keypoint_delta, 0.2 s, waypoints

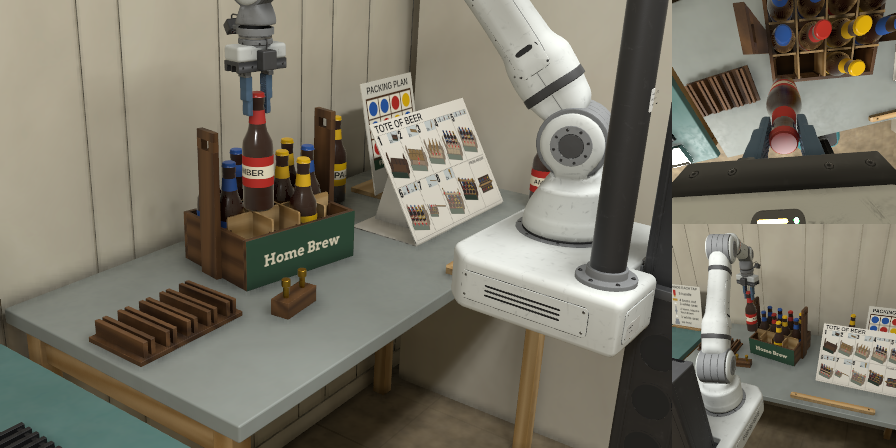R -143 357 1564, 1 100 -1, 75 0 67, 31. Base. Camera 733, 1 35 94, 100 -2 0

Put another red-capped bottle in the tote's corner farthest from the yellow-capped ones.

R484501529521501523474501481 B500500500
